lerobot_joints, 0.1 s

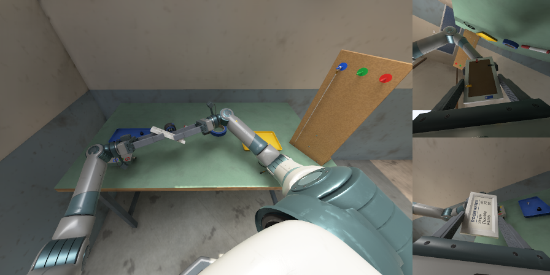R joints 21 40 -9 95 -62 70 -35, 606 -220 1034, 22 97 -12, 81 -25 -53, 99. L joints 43 1 -31 65 114 -75 -46, 631 -165 1047, -23 -97 9, 81 -24 -53, 99. Torso joints 763. Camera 123 -50 1492, 59 -42 -69, -58 -82 0
{"right_j1.pos": 21.4, "right_j2.pos": 39.8, "right_j3.pos": -9.3, "right_j4.pos": 95.4, "right_j5.pos": -61.9, "right_j6.pos": 70.0, "right_j7.pos": -34.8, "right_grip.pos": 77, "left_j1.pos": 43.3, "left_j2.pos": 1.3, "left_j3.pos": -31.0, "left_j4.pos": 64.8, "left_j5.pos": 114.2, "left_j6.pos": -74.9, "left_j7.pos": -46.4, "left_grip.pos": 77, "t1.pos": 762.7}

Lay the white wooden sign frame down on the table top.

{"right_j1.pos": 21.4, "right_j2.pos": 39.8, "right_j3.pos": -9.3, "right_j4.pos": 95.3, "right_j5.pos": -61.7, "right_j6.pos": 70.1, "right_j7.pos": -34.9, "right_grip.pos": 60, "left_j1.pos": 43.6, "left_j2.pos": 1.4, "left_j3.pos": -31.2, "left_j4.pos": 64.8, "left_j5.pos": 113.8, "left_j6.pos": -74.9, "left_j7.pos": -46.3, "left_grip.pos": 100, "t1.pos": 762.8}
